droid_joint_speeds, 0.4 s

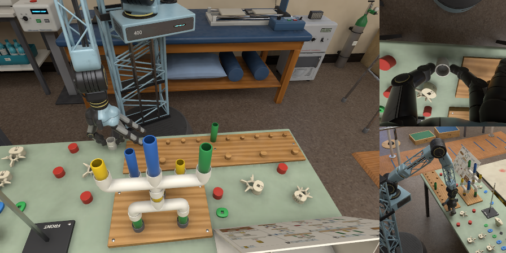R joints 42 48 6 122 -25 11 -81, 478 -314 760, 0 0 -100, 39 92 0, 31, tips 0 -29 176, 30 125 157, 0 26 178, -30 121 161. Torso joints 536. Base. Camera 1156 -356 1421, -63 37 -69, 49 87 2

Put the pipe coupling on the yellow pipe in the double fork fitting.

[0.01, -0.03, 0.02, 0.01, 0.00, 0.02, 0.00, 0.91, 0.000, 0.023, -0.008, 0.000, -0.024, 0.021, 0.000, -0.036, -0.013, 0.000, -0.029, 0.026, 0.000, 0.000, 0.000, 0.000]
